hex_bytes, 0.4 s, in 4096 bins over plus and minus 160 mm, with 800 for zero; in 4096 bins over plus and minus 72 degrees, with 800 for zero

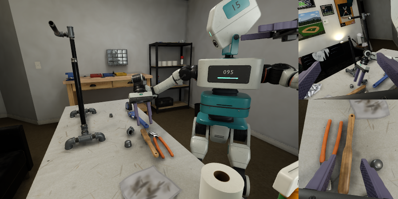R -32 320 713, 15 82 -55, -97 0 -26, 56. L 437 -97 666, -99 7 13, 14 9 99, 128. Camera 424, -1 26 96, 100 2 0

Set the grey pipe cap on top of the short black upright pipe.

7757ED9978008008008FF800800800800800800000
